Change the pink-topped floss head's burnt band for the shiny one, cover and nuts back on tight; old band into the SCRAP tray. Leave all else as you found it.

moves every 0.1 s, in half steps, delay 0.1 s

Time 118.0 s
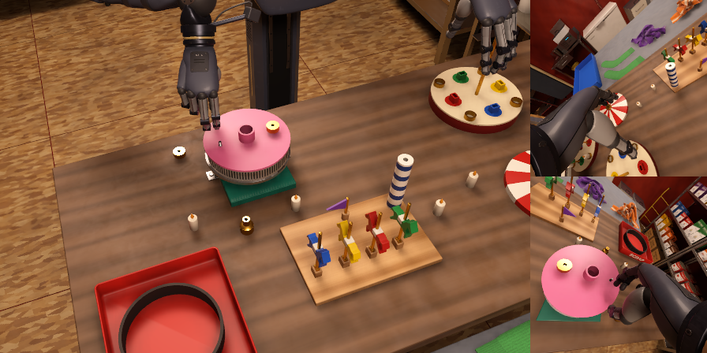C549 R469679445500600501505501400038t515521624i524574625m506574625r490541566l478540559e396637508 L591647452500600500464500593096t515512623i521394624m504394625r487393622l472396602e629633532

R433554503500468500500
R442568502500472500500
R457566503500478500500
R471550502500486500500e491524533
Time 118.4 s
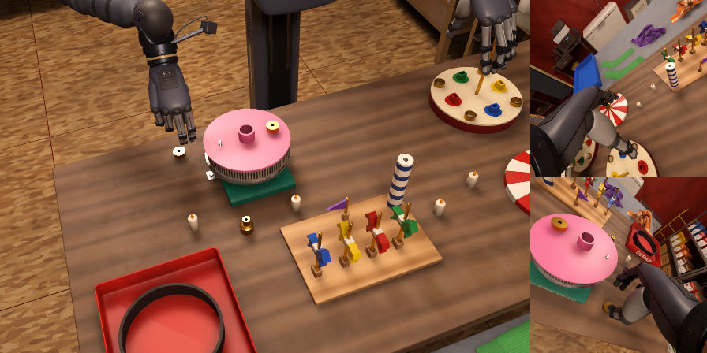C549 R454690446500600500528500404038t515521624i524574625m506574625r490540566l478540559e388650524 L591647452500600500464500593096t515512623i521394624m504394625r487393622l472396602e629633532

R484528502500492500500e496518518
hold
R500502500
hold
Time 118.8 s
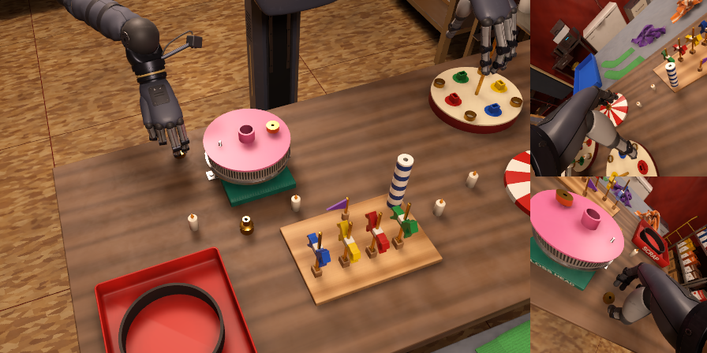C549 R450697446500600501535500406038t515521624i524574625m506574625r490540566l478540559e387654529 L591647452500600500464500593096t515512623i521394624m504394625r487393622l472396602e629633532

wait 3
R502498501
hold
hold
R500502500
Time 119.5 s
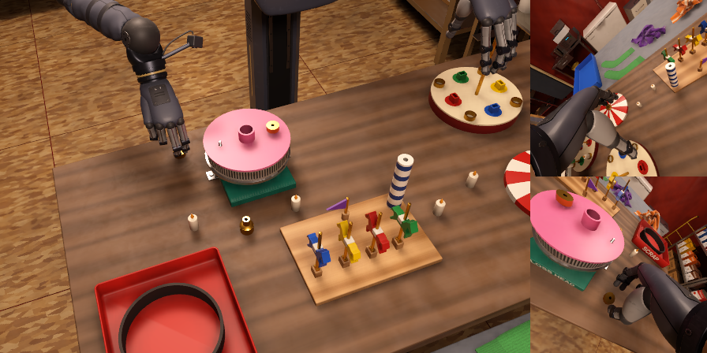C549 R450697446500600501535501406038t515521624i524574625m506574625r490540566l478540559e387654528 L591647452500600500464500593096t515512623i521394624m504394625r487393622l472396602e629633532

R500506500
R500514500
R500526500
R500532500e497490503
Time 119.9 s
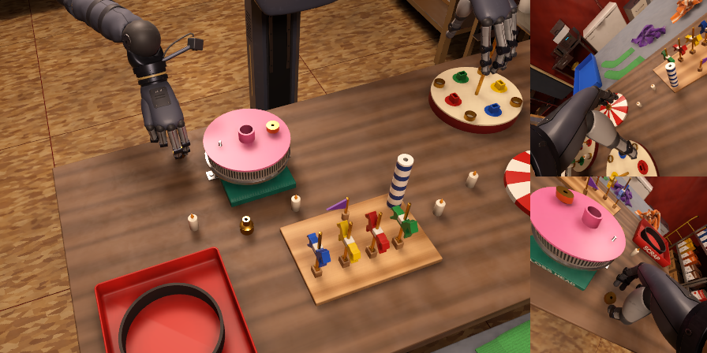C549 R450699446500600501535501406038t515521624i524574625m506574625r490540566l478540559e387654528 L591647452500600500464500593096t515512623i521394624m504394625r487393622l472396602e629633532

R499528502
R499520502
hold
R500502500
